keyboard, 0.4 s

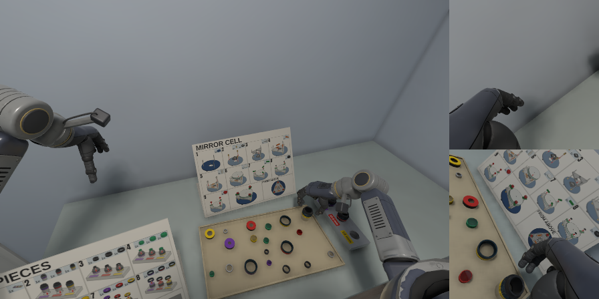R 321 635 440, 0 100 0, -72 0 69, 47, tips 15 16 124, 24 78 125, 6 78 126, -10 41 66, -21 39 59. L -332 352 382, 0 100 0, 24 0 -97, 96, tips 15 12 123, 21 -106 124, 4 -106 125, -13 -107 122, -28 -104 102. Base. Camera 716, 0 63 78, 100 0 0

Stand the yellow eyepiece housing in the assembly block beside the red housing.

R> d1 f24
